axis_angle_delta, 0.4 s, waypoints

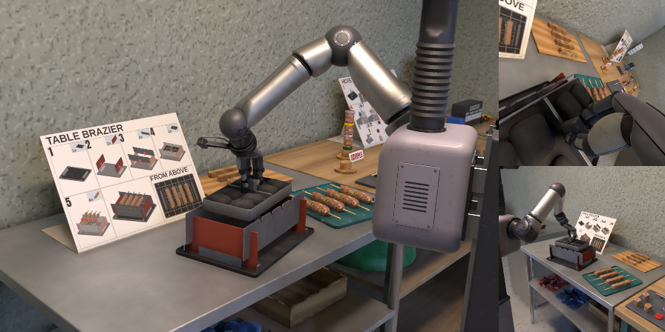R 483 -179 162, -2 -4 -100, 3 -100 4, 8, tips 12 29 104, 17 50 106, 3 49 105, -11 47 102. Base. Camera -79 1080 641, 39 -87 -30, -91 -41 2

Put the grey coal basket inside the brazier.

position: 0.0 0.0 -5.8; gripper: 0.0; thumb: 0.1 3.3 -1.8; index: 0.0 -2.2 -1.0; middle: 0.1 -0.9 -0.4; ring: 0.1 -0.6 -0.2
base: 0.0 0.0 0.0
